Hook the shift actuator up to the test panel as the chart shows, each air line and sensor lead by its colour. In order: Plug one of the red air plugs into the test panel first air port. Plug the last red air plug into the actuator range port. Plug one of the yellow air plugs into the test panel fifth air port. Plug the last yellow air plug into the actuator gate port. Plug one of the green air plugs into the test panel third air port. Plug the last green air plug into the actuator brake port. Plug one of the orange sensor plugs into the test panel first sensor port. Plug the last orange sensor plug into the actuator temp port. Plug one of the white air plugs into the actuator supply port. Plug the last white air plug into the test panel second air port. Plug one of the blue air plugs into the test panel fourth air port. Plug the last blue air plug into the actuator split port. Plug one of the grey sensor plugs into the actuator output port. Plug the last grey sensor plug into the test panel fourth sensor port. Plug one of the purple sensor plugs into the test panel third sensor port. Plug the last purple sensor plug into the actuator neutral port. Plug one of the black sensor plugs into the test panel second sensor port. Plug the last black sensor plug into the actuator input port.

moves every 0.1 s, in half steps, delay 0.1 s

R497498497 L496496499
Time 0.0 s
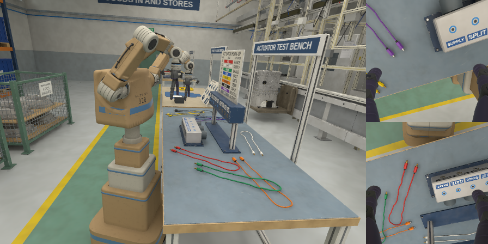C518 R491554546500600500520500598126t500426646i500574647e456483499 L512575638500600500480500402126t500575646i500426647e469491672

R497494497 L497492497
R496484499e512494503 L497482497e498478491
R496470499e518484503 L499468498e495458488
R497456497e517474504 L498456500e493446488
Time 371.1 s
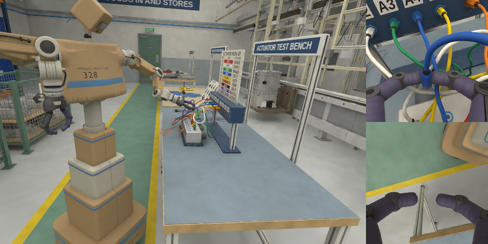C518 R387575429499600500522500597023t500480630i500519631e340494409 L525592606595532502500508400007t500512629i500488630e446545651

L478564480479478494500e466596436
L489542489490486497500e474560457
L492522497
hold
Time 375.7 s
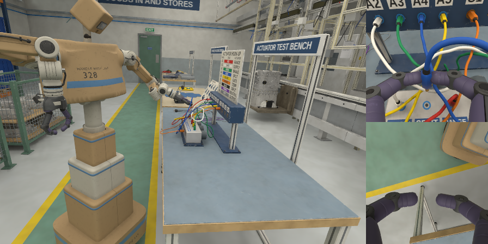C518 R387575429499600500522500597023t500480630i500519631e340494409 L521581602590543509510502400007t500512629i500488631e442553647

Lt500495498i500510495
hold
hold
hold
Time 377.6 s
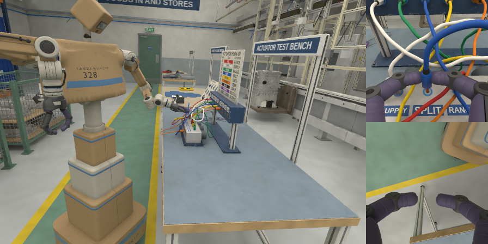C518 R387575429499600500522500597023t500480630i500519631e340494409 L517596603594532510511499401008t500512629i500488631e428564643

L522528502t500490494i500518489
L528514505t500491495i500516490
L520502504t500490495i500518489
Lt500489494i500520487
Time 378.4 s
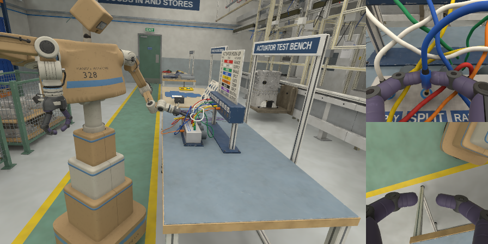C518 R386575429499600500522500597023t500480630i500519631e340494409 L522603603595530510511498401007t500511629i500488631e429565641

L506516503508500501500
L504516502508500501500
L502512502
L500510502
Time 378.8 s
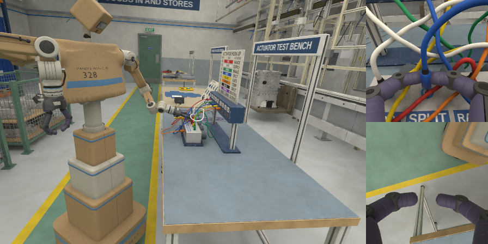C518 R386575429499600500522500597023t500480630i500519631e340494409 L522605603595529511511502401007t500511629i500488631e429566639

L500512502
hold
hold
hold
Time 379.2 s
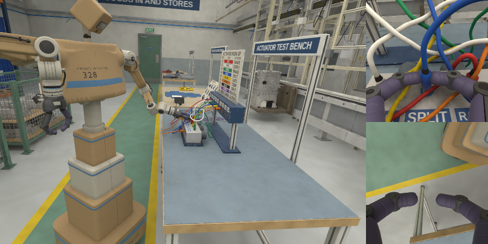C518 R386575429499600500522500597023t500480630i500519631e340494409 L523607603595529511511501401007t500511628i500487631e429567639

hold
L500508502t500487492i500523484
L502514502i500524484
L502518502
L500520502
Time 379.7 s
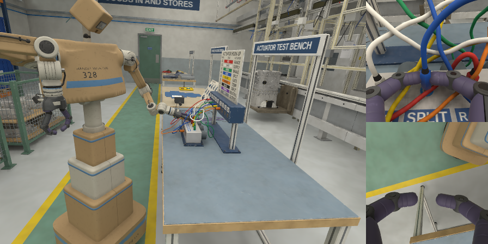C518 R386575428499600500522500597023t500480630i500519631e340494409 L523608603595529511511501401006t500510628i500487631e429567638

L500520502
L498522502
L498522502
hold
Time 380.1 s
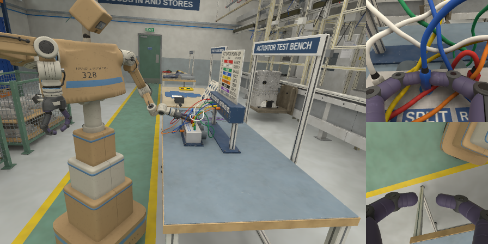C518 R386575428499600500522500597023t500480630i500519631e341494409 L523609603595529511511501401006t500510627i500487631e429568638

hold
L496520502
L494520501
L492520501
L490520501
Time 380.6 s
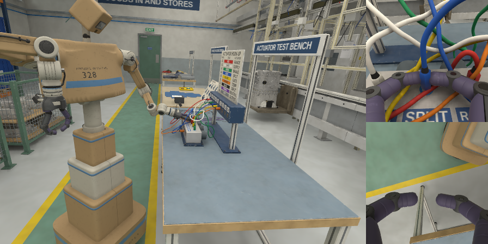C518 R386575429499600500522500597023t500480630i500519631e341494409 L523609603595529510511501401006t500510627i500487631e429568638

hold
hold
hold
L496520502
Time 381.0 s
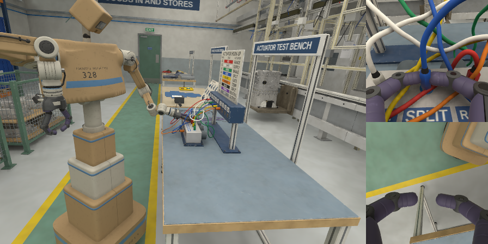C518 R386575428499600500522500597023t500480630i500519631e341494409 L523609603595529511511501401006t500510628i500487631e428568638

L500520502
L502520502
L502520502
L502518502
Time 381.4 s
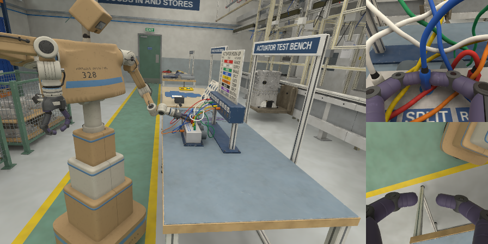C518 R386575428499600500522500597023t500480630i500519631e341494409 L523609603595529511511501401006t500510627i500487631e429568638

L504518502
hold
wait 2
L498518502
L496518502
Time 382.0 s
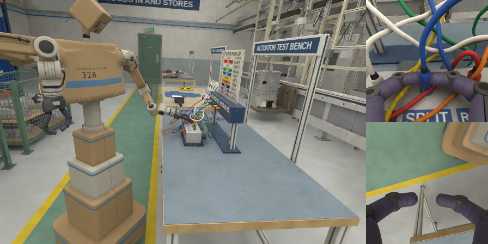C518 R386575429499600500522500597023t500480630i500519631e341494409 L524609603595529510511501401006t500510627i500487631e429568638

hold
hold
hold
L494510501
L494502501
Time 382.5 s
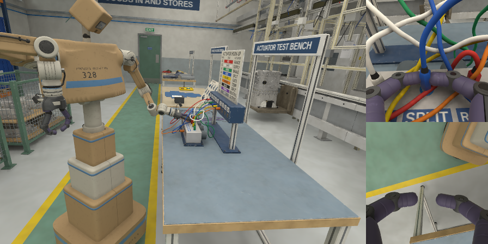C518 R386575429499600500522500597023t500480630i500519631e341494409 L523609603595529511511501401006t500510627i500487631e429568638

L494494501e504496504
L494486501502500500500
L494480499502500500500
L494480501502500500500
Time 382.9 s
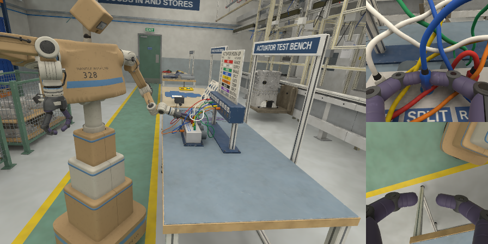C518 R387575429499600500522500597023t500480630i500519631e340494409 L523608603595530510510502401006t500510628i500487631e429567639

L496486502
hold
hold
Lt500489493i500522485
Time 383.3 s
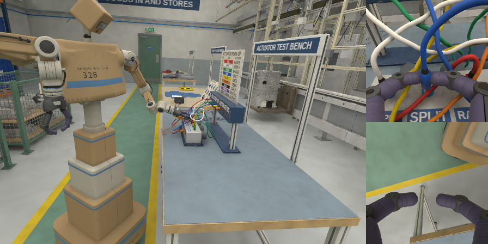C518 R387575429499600500522500597023t500480630i500519631e340494409 L522605603595530510510503401006t500510628i500487631e429566640

L500494500t500492496i500517490
L502480500t500493497i500515491
L504466500t500492496i500517490
L510460501t500490495i500519488
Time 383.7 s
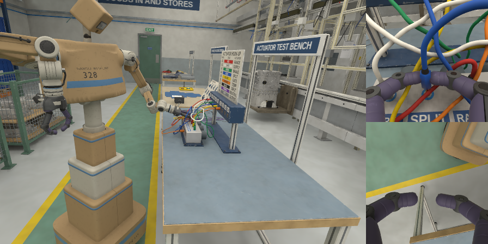C518 R387575429499600500522500597023t500480630i500519631e340494409 L522602603595530510510503401007t500511628i500487631e430565641

L518460502t500489494i500521486
L530472503500500498500t500487493i500523484
L538488504t500487492i500524483
L534504505500498498500
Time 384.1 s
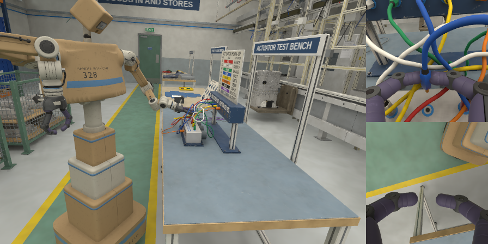C518 R386575429499600500522500597023t500480630i500519631e340494409 L527597603595530510510503401006t500510628i500487631e432563642

L524514504
hold
L506504501
hold
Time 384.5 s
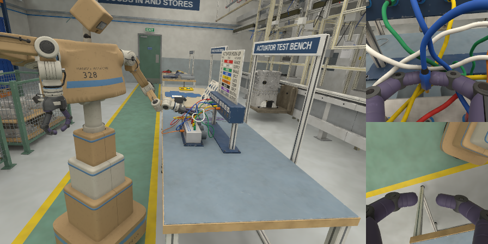C518 R386575429499600500522500597023t500480630i500519631e340494409 L531599603595529511510503401006t500510628i500487631e434564640

hold
hold
hold
hold
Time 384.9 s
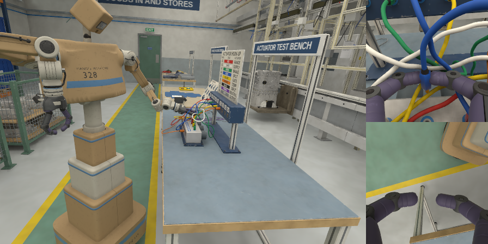C518 R386575429499600500522500597023t500480630i500519631e340494409 L531599603595529511510503401006t500510628i500487631e434564640

hold
hold
L490504503
L480510502e496502500
L484518500
